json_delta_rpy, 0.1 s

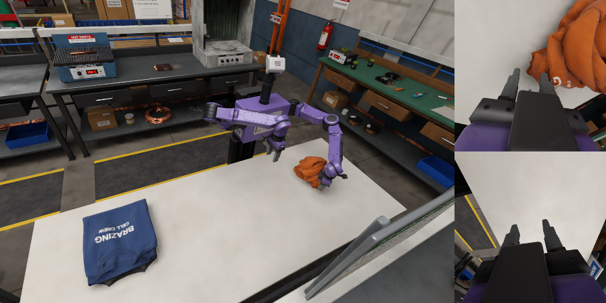R 424 -179 1132, 0 0 -100, 100 0 0, 50. L 568 156 892, -18 18 -97, -68 69 26, 43. Base. Camera 1039 -821 1909, -64 38 -67, 45 89 7

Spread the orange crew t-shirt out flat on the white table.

{"left": {"position": {"x": -2.1, "y": 0.7, "z": -3.0}, "grip": 0.49}}
